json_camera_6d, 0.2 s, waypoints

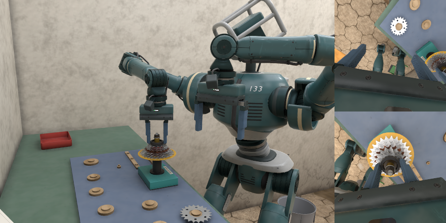R -35 96 958, 0 98 20, -100 0 2, 45. L 133 48 723, -1 98 20, -78 -14 61, 110. Base. Camera 445, 0 -98 -20
{"right": {"position": [-0.035, 0.096, 0.958], "rotation": [-0.016, 0.195, -0.981, -1.000, -0.001, 0.016], "gripper": 0.045}, "left": {"position": [0.133, 0.048, 0.723], "rotation": [-0.621, 0.150, -0.769, -0.783, -0.136, 0.606], "gripper": 0.110}, "base": [0.000, 0.000, 0.000]}

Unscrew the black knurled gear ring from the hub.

{"right": {"position": [-0.035, 0.096, 0.958], "rotation": [-0.126, 0.194, -0.973, -0.992, -0.015, 0.125], "gripper": 0.036}, "left": {"position": [0.133, 0.048, 0.723], "rotation": [-0.621, 0.150, -0.769, -0.783, -0.136, 0.606], "gripper": 0.110}, "base": [0.000, 0.000, 0.000]}
